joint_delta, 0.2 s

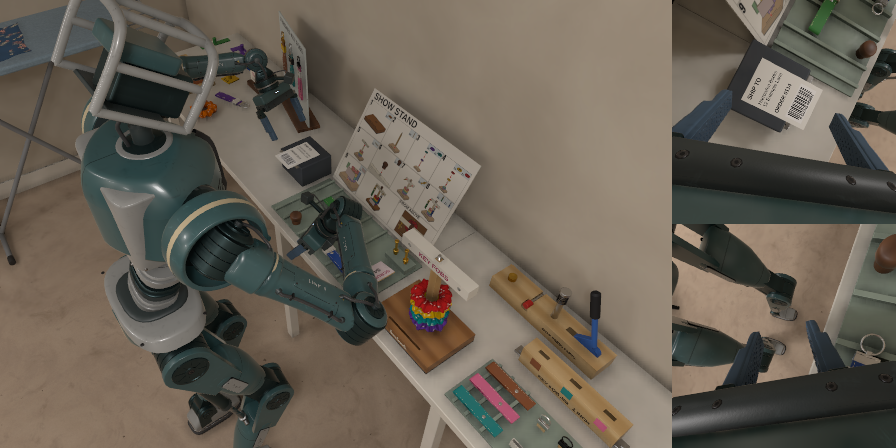R joints 43 34 -68 104 -92 78 -59, 310 -31 846, -40 47 -79, 86 50 -14, 49. L joints 60 63 -63 87 -77 72 -59, 503 307 944, 13 -49 -86, -97 -25 0, 110. Torso joints 429. Base. Camera -156 -864 1932, 40 56 -72, 81 -58 -1

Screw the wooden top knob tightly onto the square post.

R586375437447438545503500 L499500500500501500499500 B500500500
